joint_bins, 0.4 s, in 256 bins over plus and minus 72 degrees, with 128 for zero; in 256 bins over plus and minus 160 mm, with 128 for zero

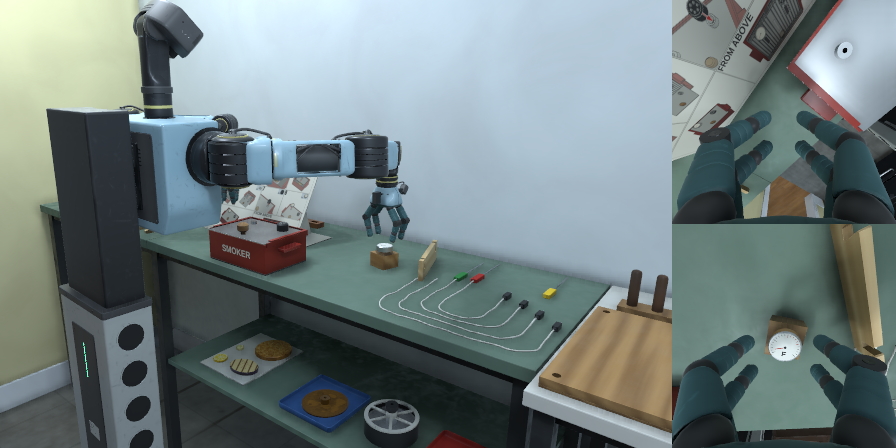R joints 91 38 -97 72 -88 84 -56, 574 -237 94, 1 0 -100, -1 -100 0, 60, tips 19 -38 131, 19 38 131, -19 38 131, -19 -38 131. L joints 101 66 -97 123 -85 89 -81, 399 235 150, 0 -1 -100, -75 -67 0, 25, tips 19 21 131, 19 -21 131, -19 -21 131, -19 21 131. Torso joints 709. Base. Camera -567 -1089 502, 71 65 -26, 67 -74 1

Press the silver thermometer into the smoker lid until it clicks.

128 128 128 128 128 128 128 139 128 128 128 128 128 128 128 128 128 128 128 128 127 148 131 123 126 132 104 59 128 128 128 128 128 128 128 128 128 128 128 128 128 128 128 128
